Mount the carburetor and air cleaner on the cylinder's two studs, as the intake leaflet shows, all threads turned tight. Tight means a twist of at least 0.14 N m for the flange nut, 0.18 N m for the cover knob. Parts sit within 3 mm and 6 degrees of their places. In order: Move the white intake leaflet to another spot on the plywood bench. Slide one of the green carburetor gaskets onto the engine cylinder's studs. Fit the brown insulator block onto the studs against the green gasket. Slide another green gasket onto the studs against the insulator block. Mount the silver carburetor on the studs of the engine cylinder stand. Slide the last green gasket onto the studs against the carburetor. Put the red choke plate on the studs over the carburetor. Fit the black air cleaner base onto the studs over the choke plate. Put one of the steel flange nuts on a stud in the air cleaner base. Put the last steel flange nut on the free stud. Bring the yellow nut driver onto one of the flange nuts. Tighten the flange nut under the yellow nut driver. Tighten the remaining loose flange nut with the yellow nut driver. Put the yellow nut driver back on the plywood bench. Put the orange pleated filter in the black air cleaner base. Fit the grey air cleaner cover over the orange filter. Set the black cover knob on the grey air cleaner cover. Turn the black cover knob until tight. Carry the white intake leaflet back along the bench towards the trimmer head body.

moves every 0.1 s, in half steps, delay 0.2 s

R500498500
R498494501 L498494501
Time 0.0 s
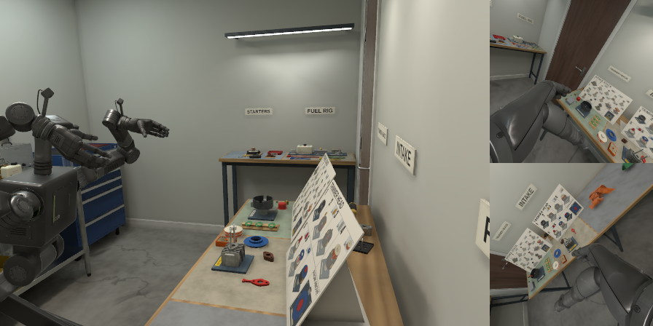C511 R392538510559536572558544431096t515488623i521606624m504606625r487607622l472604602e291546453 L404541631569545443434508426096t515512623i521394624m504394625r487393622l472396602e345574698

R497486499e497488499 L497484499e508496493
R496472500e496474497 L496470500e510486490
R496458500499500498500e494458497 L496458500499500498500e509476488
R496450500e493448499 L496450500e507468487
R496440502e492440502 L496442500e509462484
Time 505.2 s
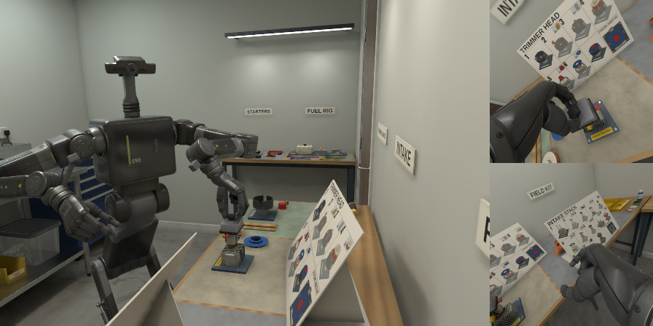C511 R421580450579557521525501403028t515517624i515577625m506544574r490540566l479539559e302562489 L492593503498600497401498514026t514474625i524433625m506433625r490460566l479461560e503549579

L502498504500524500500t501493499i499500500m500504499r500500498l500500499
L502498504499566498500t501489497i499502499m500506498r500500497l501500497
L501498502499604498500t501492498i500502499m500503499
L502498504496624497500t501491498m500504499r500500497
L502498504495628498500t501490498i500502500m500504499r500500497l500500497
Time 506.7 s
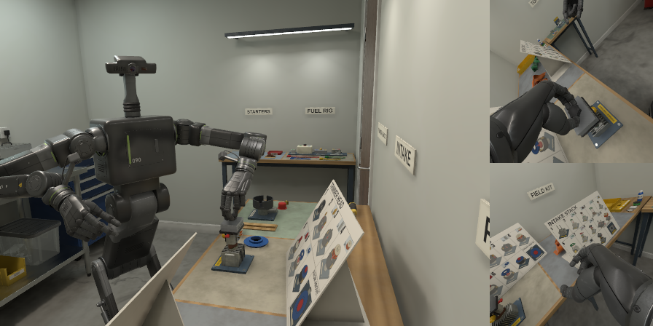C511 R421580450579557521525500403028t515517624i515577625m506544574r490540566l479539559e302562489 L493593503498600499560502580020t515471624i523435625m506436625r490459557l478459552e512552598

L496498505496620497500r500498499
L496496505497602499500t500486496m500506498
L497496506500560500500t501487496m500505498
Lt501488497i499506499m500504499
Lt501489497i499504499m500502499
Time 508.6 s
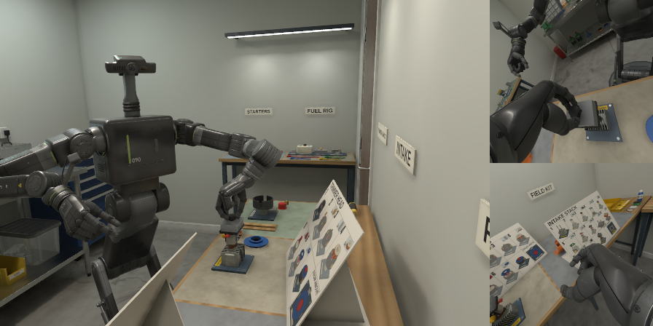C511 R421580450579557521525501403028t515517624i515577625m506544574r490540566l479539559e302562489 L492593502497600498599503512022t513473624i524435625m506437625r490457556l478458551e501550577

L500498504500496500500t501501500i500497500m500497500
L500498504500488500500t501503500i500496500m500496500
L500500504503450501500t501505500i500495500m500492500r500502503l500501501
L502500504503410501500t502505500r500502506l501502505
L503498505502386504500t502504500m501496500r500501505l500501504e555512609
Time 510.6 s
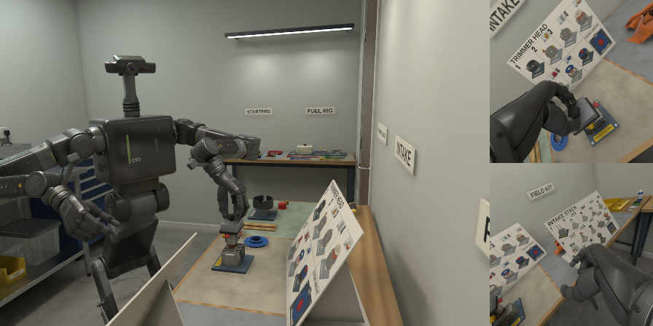C511 R421580450579557521525501403028t515517624i515577625m506544574r490540566l479539559e302562489 L492593502497600497402498518026t515474624i524432625m507432625r490459566l479461559e504553581

Lt500498500i500501500m500501500
L500498504500520500500t501491498i499503499m499504498r500500498l500499498
L500498504500562500500t501485495i499506498m499507497r500500497l501500497
L500498504499602498500t501485495i499507498l501499497e547486577
L500498504496622497500t500484496i499509498m500508498r500500497l501499497
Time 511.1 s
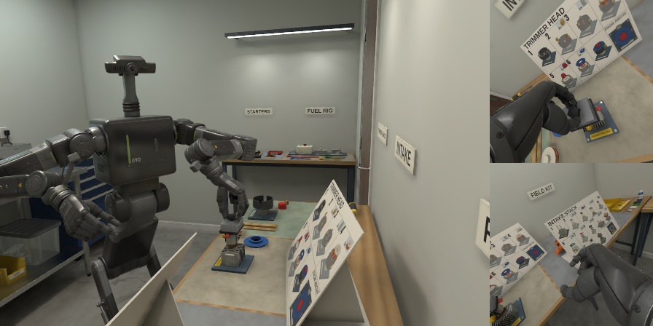C511 R421580450579557521526500403028t515517624i515577625m506544574r490540566l479539559e302562489 L492593502497600498404498527022t516471624i524434625m506434625r490459564l479461558e504552582

L500496504496626497500t499485496r500500497
L500496504496622497500l500500498
L502498504495618498500m500508497r499500497l500500498e522496565
L501498502495608498500
L502496504496602500500r500499497l500499498
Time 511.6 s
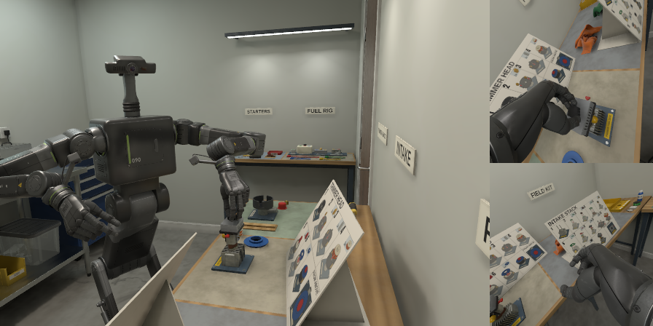C511 R421580450579557521526500403028t515517624i515577625m506544574r490540566l479539559e302562489 L492594503498600499468500595021t517470624i524434625m506434625r490459560l479460554e513551601

L501496502497598499500
L501496502496598500500
L501496502495598498500t498486496r500499498l500499499
L501498502495604498500
L501498502497610499500
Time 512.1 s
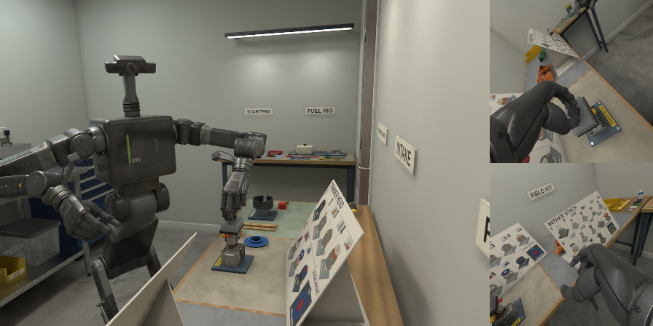C511 R421580450579557521525500403028t515517624i515577625m506544574r490540566l479539559e302562489 L492594503498600498546502589021t517470624i524434625m506434625r490458557l479459552e513553601

L501498502497616499500
L500498500497624499500t498487496r499499500e440476382
L498496501497598499500t499494498i499504499m500504499r500499500
L498496501t501500500i500499500m500499500r500501500
Lt500501500r500501500
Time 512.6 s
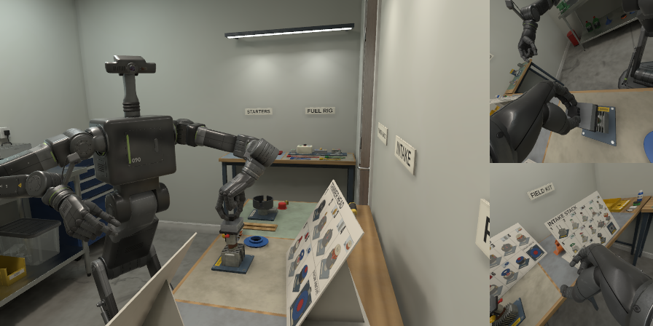C511 R421580450579557521525500403028t515517624i515577625m506544574r490540566l479539559e302562489 L492594503498600498598503519022t516471624i524434625m506434625r490457556l478458551e503551579

Li500498500m500497500
L500498504500498500500t499501500i500498500m500497500
L499498503500496500500t499503500i500497500m500496500
L499500503500468500500t498506500i500496500r500501502l500500502e523502533
L499500503503424501500t498505500r500501506l501502505
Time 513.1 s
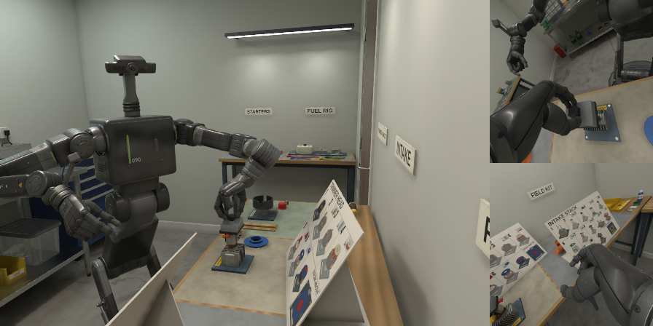C511 R421580450579557521526500403028t515517624i515577625m506544574r490540566l479539559e302562489 L492593503497600498599503513028t517473624i524431626m506430625r490458556l478458551e502550578

L503498505504392503500i500499500r500501505l500501503
L501496506502382504500l501503504e550506607
L500496504500386504500r500500502l501502503
L497496504499394503500r500500502
L498496501499402503500r500500502l500500502
